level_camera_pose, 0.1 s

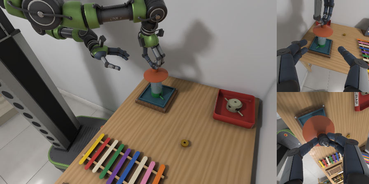R 23 397 593, 16 97 -18, 68 -24 -70, 21, tips 0 -19 144, 12 18 145, -12 20 146. L -132 399 647, 86 41 -31, -33 -1 -94, 82, tips 0 50 145, 12 -49 147, -12 -49 146. Base. Camera 606, -9 68 73, 99 13 0
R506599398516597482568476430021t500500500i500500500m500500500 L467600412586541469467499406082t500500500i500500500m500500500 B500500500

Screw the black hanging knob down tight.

R506599398503597476514476404006t500525488i500480492m500477491 L467600412586541469467500406082
